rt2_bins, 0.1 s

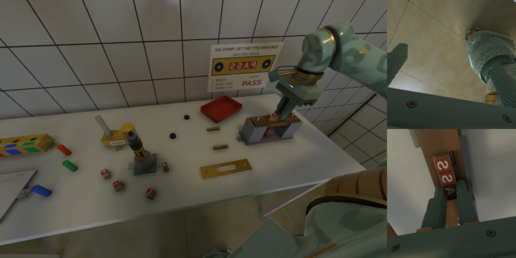R 374 -488 891, 1 1 -100, 93 -37 1, 15. L 341 455 1149, 0 0 -100, 0 -100 0, 110. Base. Head -31 45. Camera 230 -42 1177, 60 -37 -71, -52 -85 0

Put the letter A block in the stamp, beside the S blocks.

0 128 128 128 128 128 128 255 128 128 128 128 128 128 0 128 128 128 128 128
